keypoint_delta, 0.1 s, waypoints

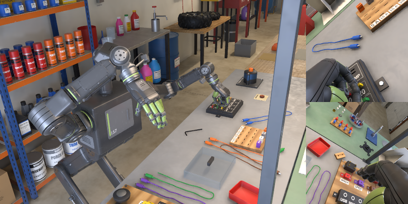R -35 491 894, 0 100 0, 76 0 -65, 96, tips 15 -12 123, 21 106 124, 4 106 125, -13 107 122, -28 104 102. L 330 777 1504, -7 100 4, -85 -8 53, 0, tips 17 -38 106, 20 -50 106, 7 -44 68, -10 -41 61, -22 -40 55. Base. Camera 1676, -2 44 90, 100 5 0

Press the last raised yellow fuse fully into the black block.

R499500500t500500500 L503514503494500499494501499t501499499i499501499m500500500r500500500l500500500 B500500500
